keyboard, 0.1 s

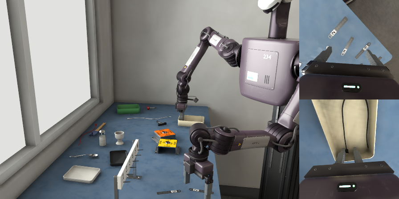R 209 615 1661, 0 100 0, -29 0 -96, 26. L 169 575 849, 0 100 0, 45 0 -89, 110. Base. Camera 634, 0 28 96, 100 0 0

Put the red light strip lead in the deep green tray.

-
